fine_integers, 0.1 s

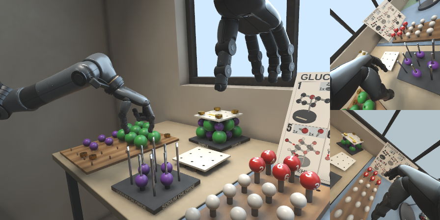R 502 -341 292, 0 0 -100, 100 0 0, 96, tips 17 -13 122, 29 106 123, 6 107 125, -18 107 121. L 513 47 134, -1 -1 -100, -87 50 0, 36, tips 17 -11 123, 27 -82 125, 6 -44 75, -13 -40 66. Base. Camera 174 -570 329, 57 80 -20, 80 -59 -8
50178,-34067,29249,-22208,-22215,-12,9600,1684,-1271,12193,2906,10597,12349,560,10700,12461,-1797,10679,12108,51256,4687,13362,15700,-27081,84,3559,1666,-1065,12335,2670,-8155,12523,560,-4394,7454,-1309,-4005,6640,0,0,0

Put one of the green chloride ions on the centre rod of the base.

50185,-34045,29251,-22210,-22219,0,9600,1682,-1266,12195,2905,10593,12351,560,10697,12462,-1797,10676,12109,54023,9355,11977,15803,-27074,62,3576,1675,-1103,12335,2683,-8096,12524,560,-4395,7466,-1335,-4069,6562,4,2,3
